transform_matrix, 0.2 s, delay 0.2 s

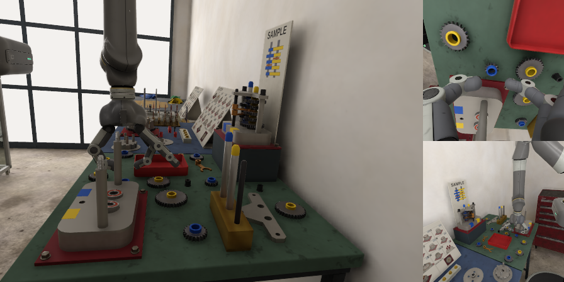R 394 -63 52, 3 -13 -99, 100 -5 3, 39, tips 0 -32 158, 30 124 157, 0 30 161, -30 125 157. Base. Camera 356 -711 300, 37 89 -25, 93 -37 8
matrix: 0.051 0.998 0.028 0.394 0.991 -0.047 -0.125 -0.063 -0.124 0.034 -0.992 0.052; gripper: 0.039; thumb: 0.000 -0.032 0.158; index: 0.030 0.124 0.157; middle: 0.000 0.030 0.161; ring: -0.030 0.125 0.157
base: 0.000 0.000 0.000

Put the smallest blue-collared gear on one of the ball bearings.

matrix: 0.044 0.999 0.028 0.392 0.992 -0.040 -0.122 -0.064 -0.120 0.033 -0.992 0.048; index: 0.030 0.125 0.157
